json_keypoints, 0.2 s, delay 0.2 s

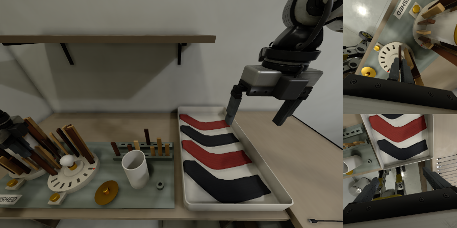R 353 -197 375, 0 0 -100, 0 -100 0, 110. L 370 520 202, 0 0 -100, 92 39 0, 7. Base. Camera 128 2 548, 82 2 -58, 2 -100 0
{"right": {"points": [352.7, -196.6, 495.4, 352.7, -131.6, 375.4, 352.8, -261.6, 375.4]}, "left": {"points": [370.6, 520.7, 322.4, 382.7, 525.5, 202.4, 358.1, 515.0, 202.5]}, "base": [0.0, 0.0, 0.000]}

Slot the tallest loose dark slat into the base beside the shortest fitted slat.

{"right": {"points": [352.7, -196.7, 495.4, 352.7, -131.7, 375.4, 352.8, -261.7, 375.4]}, "left": {"points": [370.8, 520.5, 313.5, 379.7, 524.1, 193.5, 361.3, 516.2, 193.6]}, "base": [-0.1, 0.1, 0.000]}
